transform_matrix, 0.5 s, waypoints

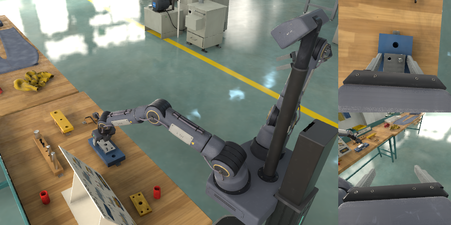R 272 -493 387, 78 45 -43, 50 -86 0, 110. L 734 377 43, 45 -5 -89, -11 -99 0, 70. Base. Camera -372 951 1087, 59 -57 -58, -69 -73 2
right matrix: 0.375 0.502 0.779 0.272 0.219 -0.865 0.452 -0.493 0.901 0.001 -0.434 0.387; gripper: 0.110
left matrix: 0.886 -0.107 0.450 0.734 -0.096 -0.994 -0.049 0.377 0.453 0.000 -0.891 0.043; gripper: 0.070
base: 0.000 0.000 0.000

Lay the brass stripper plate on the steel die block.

right matrix: 0.373 0.503 0.780 0.272 0.220 -0.864 0.452 -0.493 0.901 0.003 -0.433 0.387
left matrix: 0.889 -0.102 0.447 0.718 -0.093 -0.995 -0.042 0.380 0.449 -0.004 -0.893 0.089; gripper: 0.076
